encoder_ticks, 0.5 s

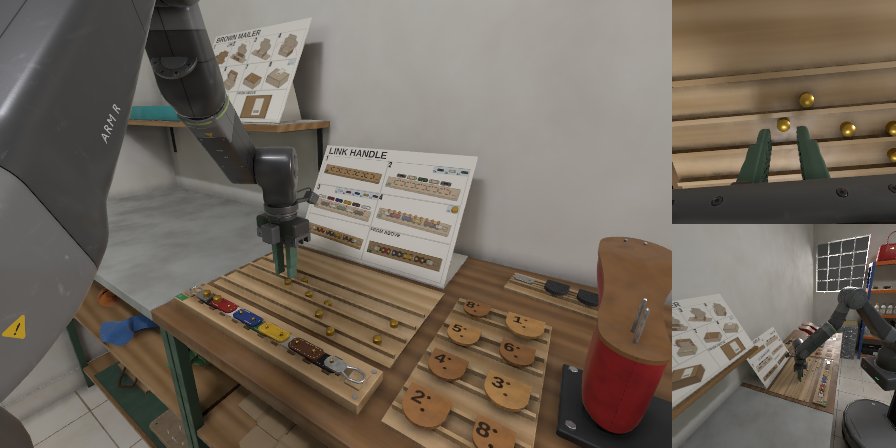R joints -7 55 72 0 53 34, 647 5 43, -1 0 -100, -46 -89 0, 25. Torso joints 460. Base. Camera 42 -203 381, 93 15 -35, 15 -99 -1
1970,2679,2865,2049,2651,2434,25,460,0,0,2048

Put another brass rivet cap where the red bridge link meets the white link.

1969,2691,2868,2047,2634,2436,25,460,0,0,2048
